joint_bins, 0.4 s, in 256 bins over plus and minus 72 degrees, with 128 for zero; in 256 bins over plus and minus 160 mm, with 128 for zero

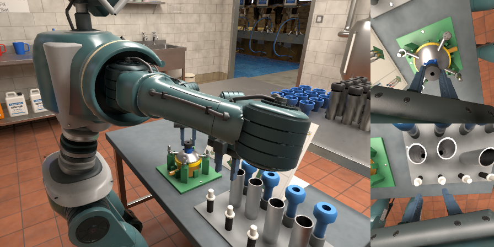R joints 85 77 -101 136 -102 80 50, 300 -280 184, 0 0 -100, 17 -99 0, 44. L joints 68 17 -89 106 69 -91 145, 358 1 136, 0 0 -100, -84 54 0, 30. Torso joints 433. Base. Camera -132 -722 601, 50 76 -40, 84 -55 1

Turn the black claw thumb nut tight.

128 128 128 128 128 128 128 102 136 128 120 128 133 136 49 0 128 128 128 128
